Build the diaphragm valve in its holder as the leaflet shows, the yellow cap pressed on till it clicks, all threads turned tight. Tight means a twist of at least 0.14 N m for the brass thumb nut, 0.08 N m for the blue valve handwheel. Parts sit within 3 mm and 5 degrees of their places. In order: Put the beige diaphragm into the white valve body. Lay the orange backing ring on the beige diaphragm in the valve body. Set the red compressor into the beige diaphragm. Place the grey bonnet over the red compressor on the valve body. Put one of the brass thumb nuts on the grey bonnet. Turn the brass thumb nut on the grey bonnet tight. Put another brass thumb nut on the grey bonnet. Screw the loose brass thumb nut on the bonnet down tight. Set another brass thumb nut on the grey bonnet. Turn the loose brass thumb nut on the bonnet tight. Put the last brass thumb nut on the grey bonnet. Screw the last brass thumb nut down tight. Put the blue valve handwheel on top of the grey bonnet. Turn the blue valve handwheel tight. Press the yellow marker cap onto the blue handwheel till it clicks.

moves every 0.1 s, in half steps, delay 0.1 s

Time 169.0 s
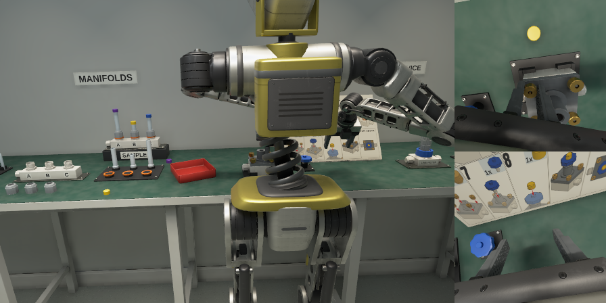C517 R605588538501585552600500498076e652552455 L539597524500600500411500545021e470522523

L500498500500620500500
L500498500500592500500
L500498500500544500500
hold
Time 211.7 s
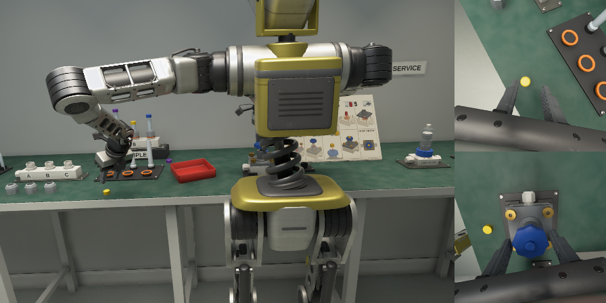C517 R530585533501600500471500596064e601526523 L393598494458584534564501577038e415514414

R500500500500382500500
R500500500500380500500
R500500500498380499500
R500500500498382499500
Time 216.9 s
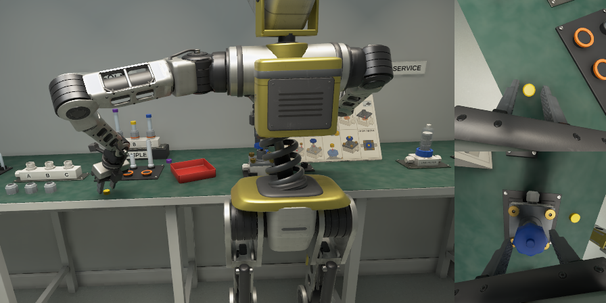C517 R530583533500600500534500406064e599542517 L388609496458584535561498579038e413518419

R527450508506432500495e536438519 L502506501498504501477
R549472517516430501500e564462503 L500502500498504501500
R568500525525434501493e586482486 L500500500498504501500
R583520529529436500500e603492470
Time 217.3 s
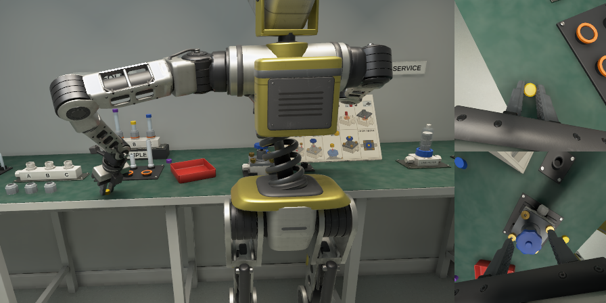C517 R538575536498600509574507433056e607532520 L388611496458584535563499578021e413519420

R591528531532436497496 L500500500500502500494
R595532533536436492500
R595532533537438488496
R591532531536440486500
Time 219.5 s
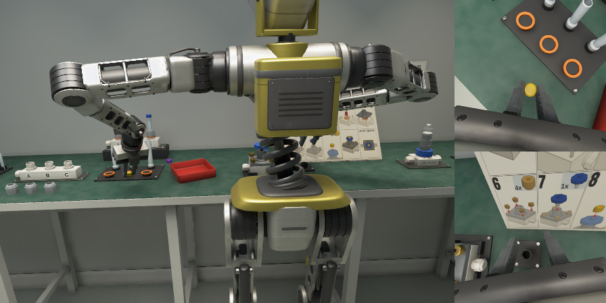C517 R579588550487584553597500525045e651527492 L409598510473588539584502554021e409512429

L612474565497534495500
L613476561497534495500
L617478556499532498500
L620478551501530498500
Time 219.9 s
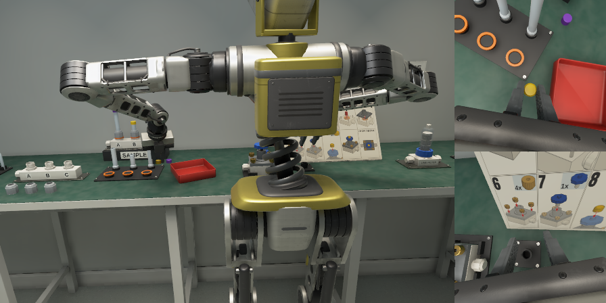C517 R579588550487584553597500525045e651527492 L433593524486590541595501530021e406511447

L621478543501530496500
L623478537499530496500
L625478529501530498500e529494607
L627476523502530499500e537492605
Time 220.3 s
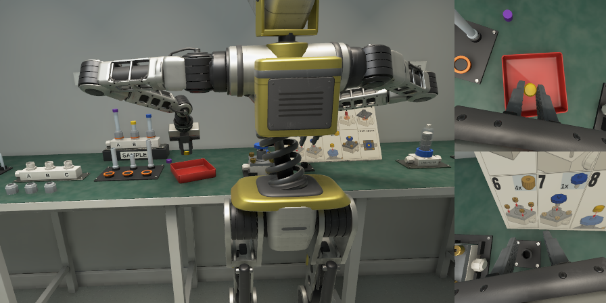C517 R579588550487584553597499525045e651527492 L457588533496590543600500510021e408511470

L626476517503530497500e545492599
L628476511503532497500e553494595
L629474503505534497500e564492592
L630472499507534498500
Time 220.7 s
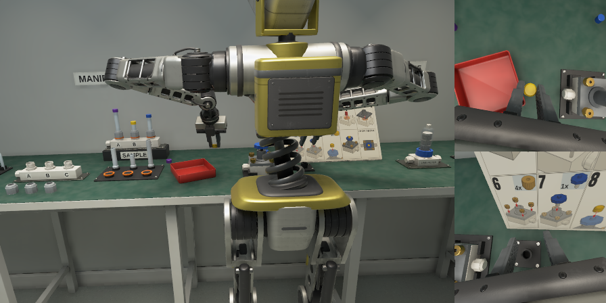C517 R579588550487584553597499525045e651527492 L488583537509589544599498484021e419509492

L627472494507536496500
L624472489509538497500e574496566
L608472489509534497500e567490554
L588476491509528498500e559492541
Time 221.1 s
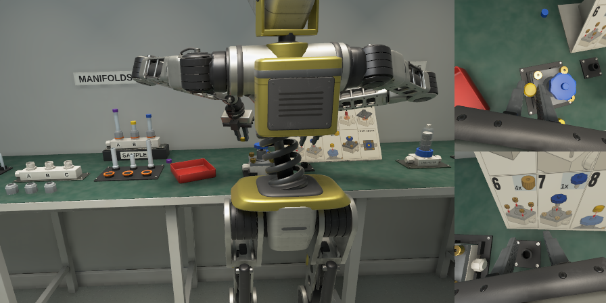C517 R579588550487584553597499525045e651527492 L516577536522587545591498458021e435508509

Re502494501 L560484495507520498500e539494522
L534490498504512499500
L515494498502506499500
hold
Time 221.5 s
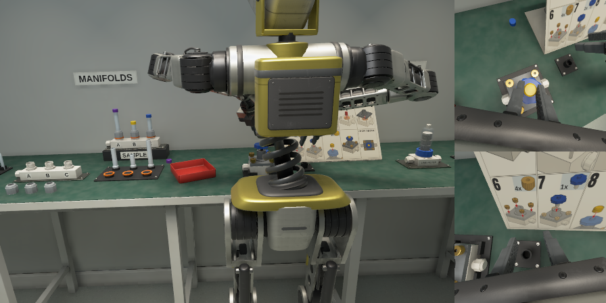C517 R579588550487584553597500525045e651526492 L530573534530584545583500444021e444507516

hold
hold
L498514501
L498526501
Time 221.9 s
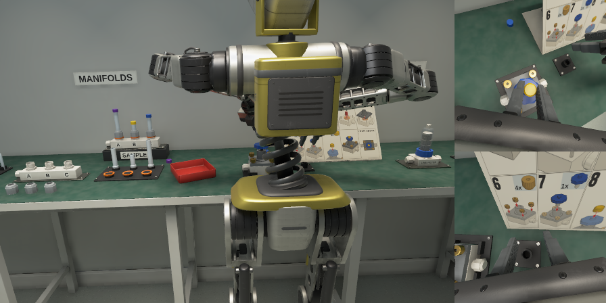C517 R579588550487584553597500525045e651526492 L531573534531584545582500443021e445507516

L498528499
L498524499
L498522499
L500520500
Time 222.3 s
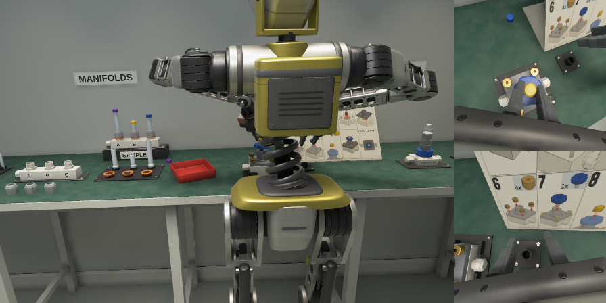C517 R579588550487584553597500525045e651526492 L530579534531584545582500443021e445511516

L498520499
L500518500
L498522499
L498526501
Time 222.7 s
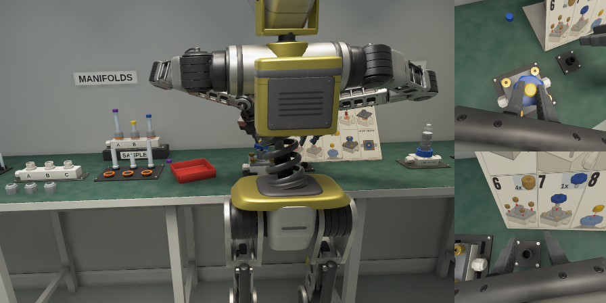C517 R579588549487584553597499525045e651526492 L531580534532583546582500443021e445513516

hold
L498528501495500503500
hold
hold
L498518501e505498504
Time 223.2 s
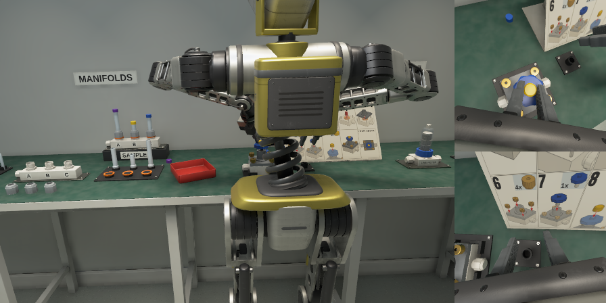C517 R579588549487584553597499525045e651526492 L531580534532582546582500443021e444514515

L498508499e507492504
L500502500
L499498502
L499496502
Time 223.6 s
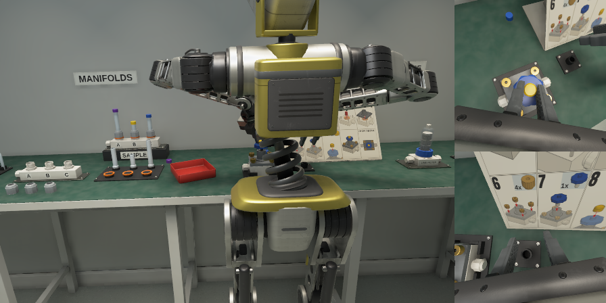C517 R579588550487584553597500525045e651527492 L531580534532583545582500443021e445512516

hold
hold
L500496500500500500515
hold
hold
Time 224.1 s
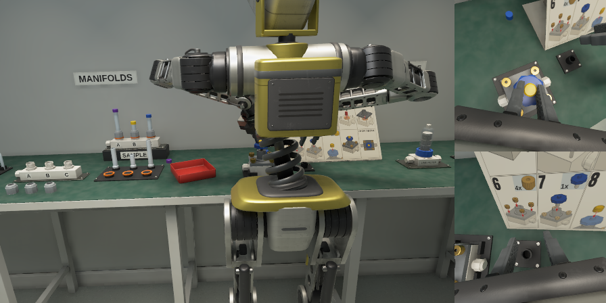C517 R579588550487584553597500525045e651526492 L531580534531584544582500443023e445512516

L498500499
L498490499
L498470499
L475456505500500500509
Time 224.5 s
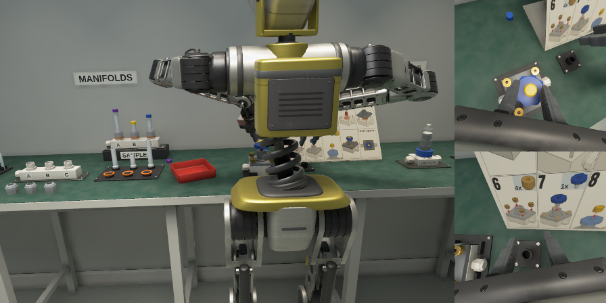C517 R579588550487584553597500525045e651526492 L530579534531584544582500443036e445511516

L436456512e436460456
L406464514500500500509e410462431
L395472510e403474412
L403480504500500500505
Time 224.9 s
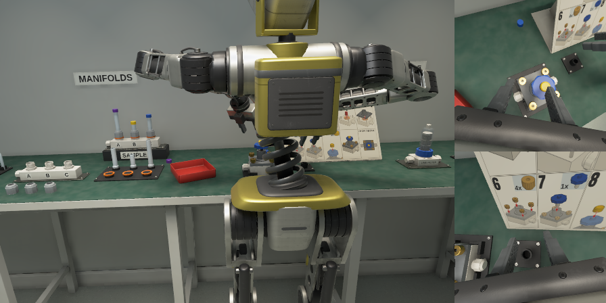C517 R579588550487584553597500525045e651526492 L518570536531584544582500443054e432504507

L425488498
L451492498
L471496500
L487498500
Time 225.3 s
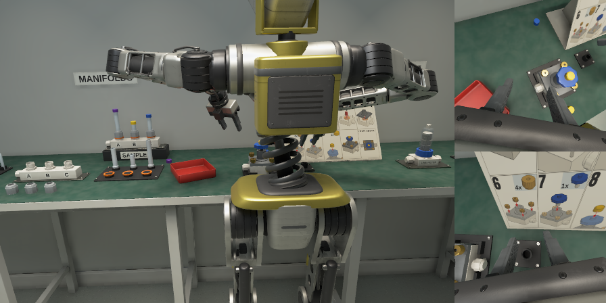C517 R579588550487584553597500525045e651526492 L501566537531584545582500443059e418502490

hold
hold
L500500500
hold
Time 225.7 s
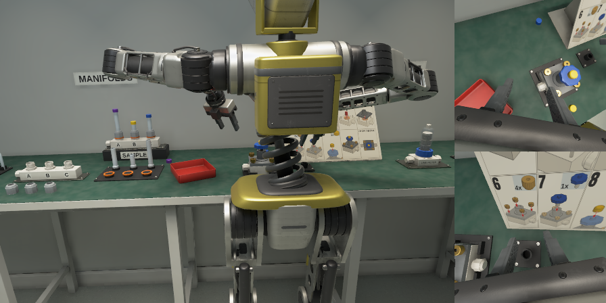C517 R579588550487584553597500525045e651526492 L500566537531584544582500443059e417502489

hold
hold
hold
hold
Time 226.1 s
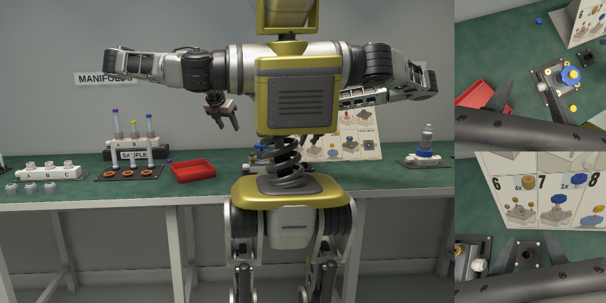C517 R579588550487584553597500525045e651526492 L500566537531584544582500443059e417502489

hold
hold
hold
hold
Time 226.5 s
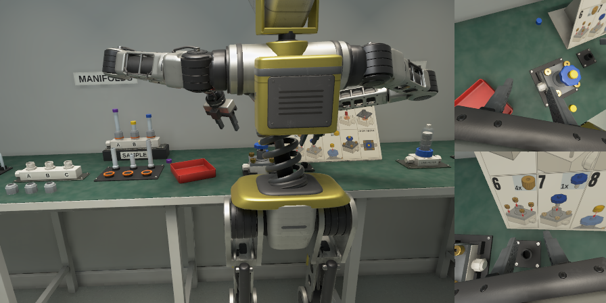C517 R579588550487584553597500525045e651526492 L500566537531584544582500443059e417502489

done
